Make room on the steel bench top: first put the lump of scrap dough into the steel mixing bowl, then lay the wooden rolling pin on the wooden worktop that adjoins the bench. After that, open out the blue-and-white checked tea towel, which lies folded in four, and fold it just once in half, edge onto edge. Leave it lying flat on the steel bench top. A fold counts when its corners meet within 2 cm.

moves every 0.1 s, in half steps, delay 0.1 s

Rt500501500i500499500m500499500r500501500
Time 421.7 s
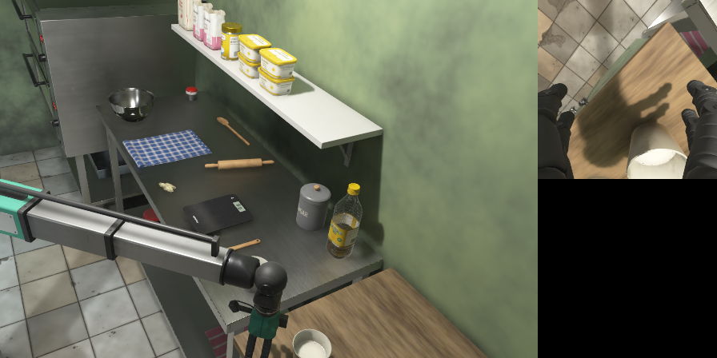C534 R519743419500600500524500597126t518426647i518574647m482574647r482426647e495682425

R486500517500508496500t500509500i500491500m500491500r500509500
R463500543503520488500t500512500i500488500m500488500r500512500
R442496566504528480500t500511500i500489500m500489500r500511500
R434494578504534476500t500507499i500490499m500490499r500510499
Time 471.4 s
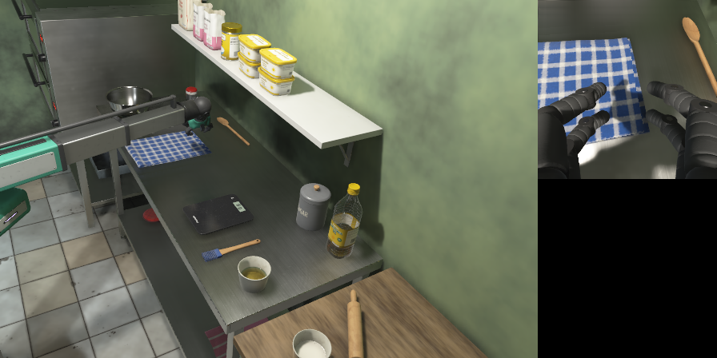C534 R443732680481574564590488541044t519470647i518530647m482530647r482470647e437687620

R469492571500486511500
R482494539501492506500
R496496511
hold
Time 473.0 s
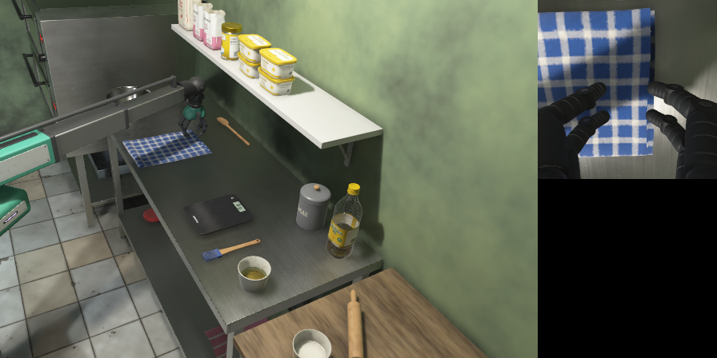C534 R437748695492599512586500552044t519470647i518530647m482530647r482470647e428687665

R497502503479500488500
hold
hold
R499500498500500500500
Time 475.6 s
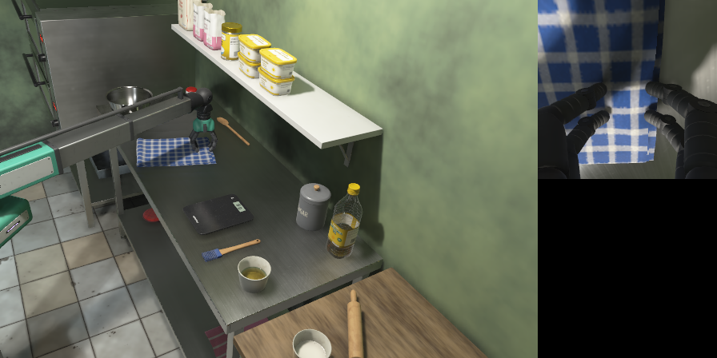C534 R453757677501600501598499521042t518470647i518528646m482528646r482470646e437696658

R541504422499532503500t501500500m500505502
R536504420499534503500m500506502
R533504417499534503500i500505501r500500501
R526504416499534503500
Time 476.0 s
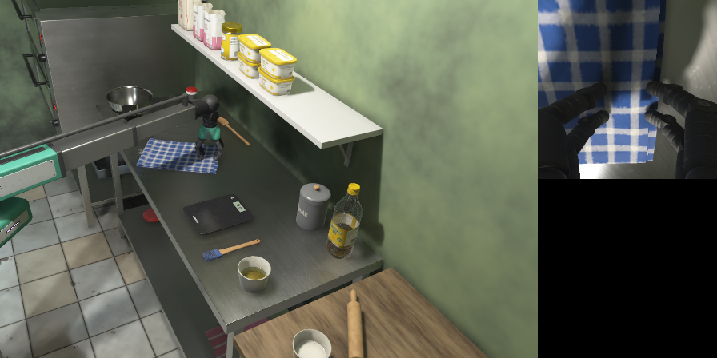C534 R461757661501600501600499497043t519470647i518529647m482528646r482469647e444696642

R520504414499534503500i500505501m500506502
R514504415499534503500
R509504413499532503500m500506502
R504504412499532503500t500499500
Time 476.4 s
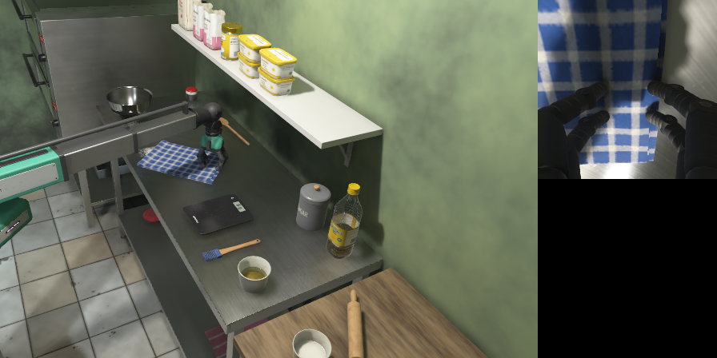C534 R465757643501600500596499472044t519470647i518530647m482530646r482470647e447696625

R500504412499534503500
R492504414499534503500
R487504414501534502500r500499500
R483504413501532502500
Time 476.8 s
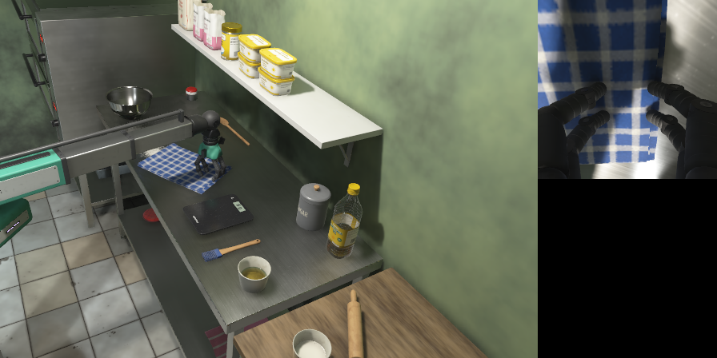C534 R464757624501600500586499449044t519470647i518530646m482530646r482470647e445696608

R477504416501532502500t499500500m500506502
R472504418501534502500
R466504421502534504500
R464504426502532504500r500499501
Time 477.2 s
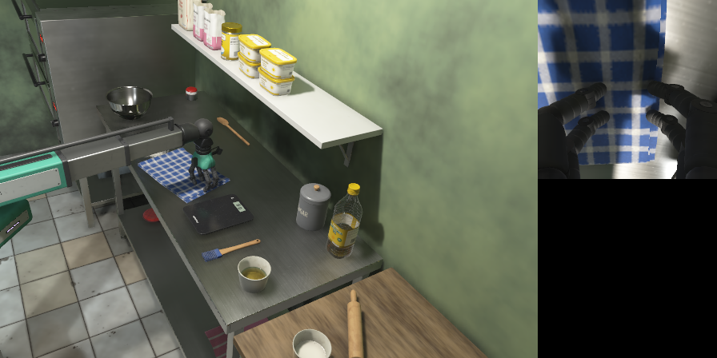C534 R459757607502600500571499430044t518470646i518530646m482530646r482470646e439696592

R464504435501528502500
R468504449501522502500
R476504462502516504500t500499500
R488504479502510504500
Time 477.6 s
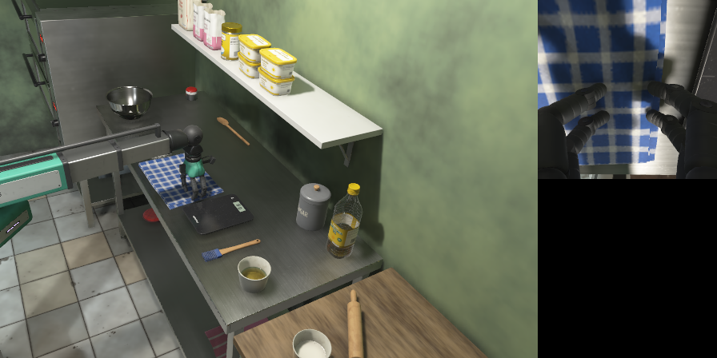C534 R451757593501600499555499417044t518470646i518530646m482530646r482470646e431696579

R496504491t501500500
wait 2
Rt500500501i500504502
R501502497
R501496497
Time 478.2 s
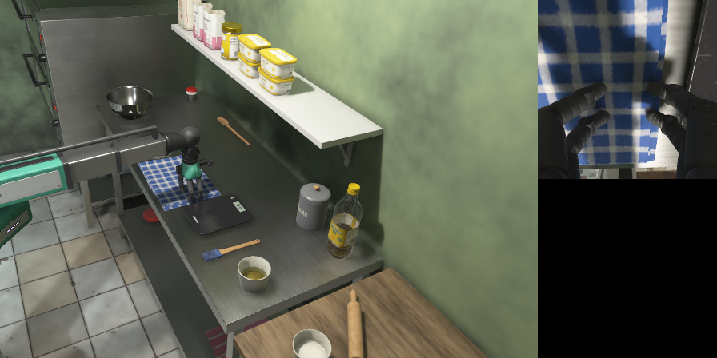C534 R450757591501600499552499414044t519470647i518530646m482530646r482470646e430696577

R501492497r500499501
Rm500506502
hold
Rt500500499m500497499r500501499
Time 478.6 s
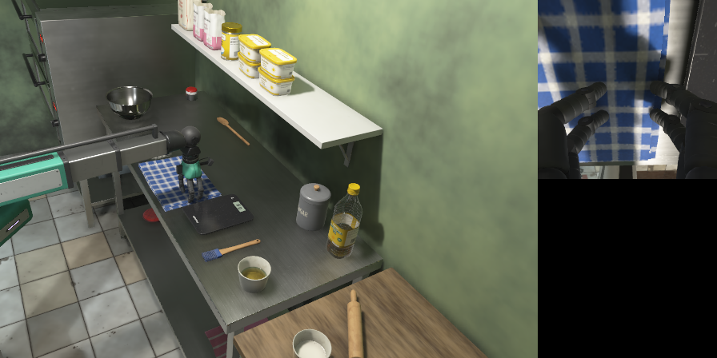C534 R450756590500600500552500414047t519470647i518533648m482535649r482469647e430695576

Ri500500499m500495498
Ri500499499m500495498
Rt500503500i500495499m500495499r500503500
R501500497t500503500i500494499m500495499r500505500
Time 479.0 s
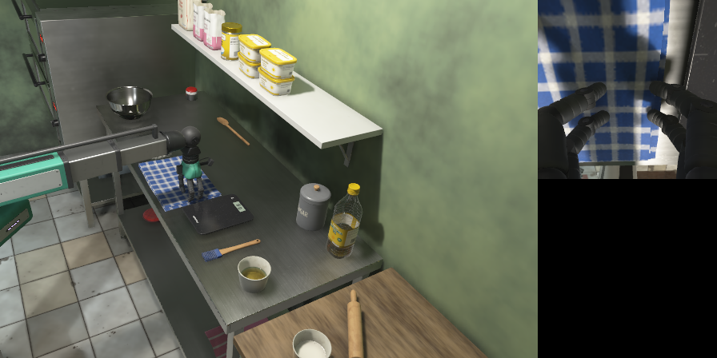C534 R450756590500600500552500414046t519470646i518532647m482531647r482470646e430695576

R503500492t500511497i500482495m500483496r500517496
Rt500502500i500497500m500497500r500502500
Rt500509498i500488497m500488497r500512497
Rt500496502i500506502m500506502r500493502
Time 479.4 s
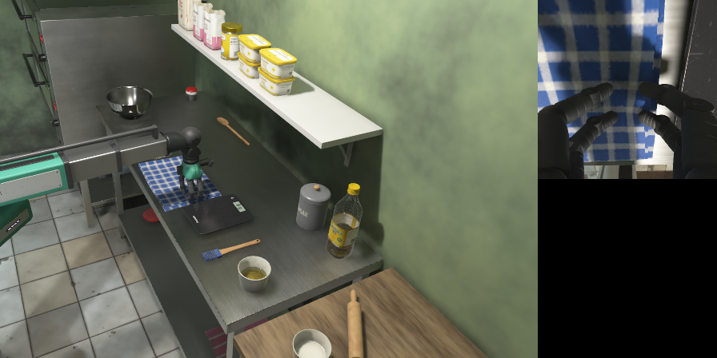C534 R450756589500600500552500414029t519477645i518521645m482521645r482480645e430695575

Rt500496501
Rm500507502
R500504500
R500510500i500501500
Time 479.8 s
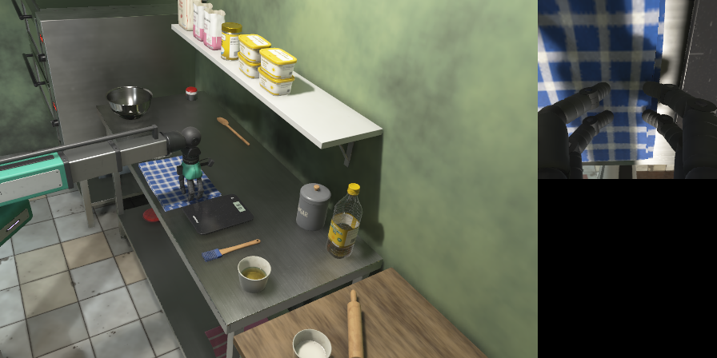C534 R450756589500600500552500414036t519474646i518525647m482525647r482475647e430695575

R500510500
Rm500501500
hold
Ri500502502
Rt500502500i500499501m500498500r500503500
